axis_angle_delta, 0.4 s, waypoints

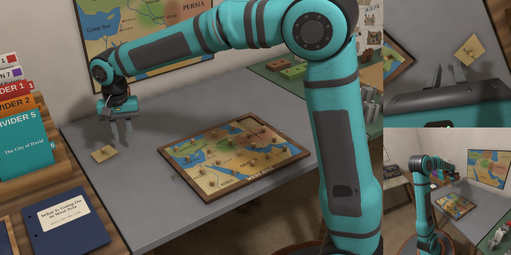R 437 550 57, 0 -1 -100, 0 100 -1, 28. Camera -534 419 702, 83 -6 -55, -11 -99 -6

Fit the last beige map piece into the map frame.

position: -0.7 6.4 -1.2; rotation: 0.66 0.09 -0.74 0.6
